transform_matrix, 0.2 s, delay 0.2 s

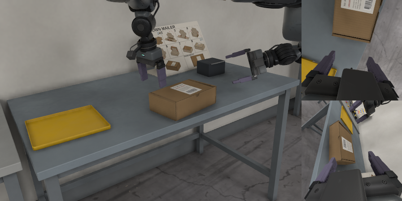R 384 -40 939, 59 77 -24, 34 3 94, 94. L 480 282 946, 5 -14 -99, -99 -11 -3, 94. Base. Camera -350 834 1264, 78 -50 -37, -56 -82 -6
right matrix: -0.730 0.343 0.591 0.384 0.639 0.035 0.769 -0.040 0.243 0.939 -0.244 0.939; gripper: 0.094
left matrix: 0.100 -0.994 0.048 0.480 -0.984 -0.106 -0.142 0.282 0.146 -0.033 -0.989 0.946; gripper: 0.094
base: 0.000 0.000 0.000

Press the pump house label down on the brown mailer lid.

done
